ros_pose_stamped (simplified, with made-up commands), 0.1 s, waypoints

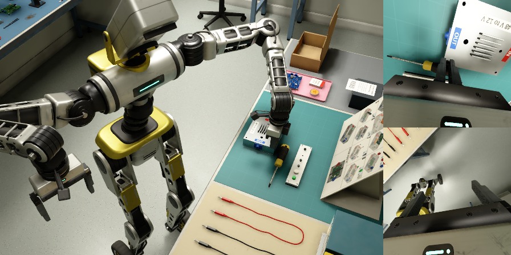R 310 -394 1199, 0 0 -100, 0 -100 0, 110. L 364 352 905, -1 0 -100, -41 91 0, 8. Base. Camera 936 -515 2005, -54 45 -71, 65 76 -2
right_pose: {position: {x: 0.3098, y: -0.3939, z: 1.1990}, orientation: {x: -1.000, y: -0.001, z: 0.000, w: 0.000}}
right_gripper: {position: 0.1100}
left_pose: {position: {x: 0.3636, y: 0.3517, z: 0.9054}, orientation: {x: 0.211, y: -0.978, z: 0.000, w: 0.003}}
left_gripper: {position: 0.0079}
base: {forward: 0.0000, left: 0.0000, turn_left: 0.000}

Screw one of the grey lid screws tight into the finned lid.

right_pose: {position: {x: 0.3098, y: -0.3941, z: 1.1989}, orientation: {x: -1.000, y: -0.001, z: 0.000, w: 0.000}}
left_pose: {position: {x: 0.3632, y: 0.3510, z: 0.9060}, orientation: {x: -0.153, y: -0.988, z: 0.004, w: 0.002}}
left_gripper: {position: 0.0004}
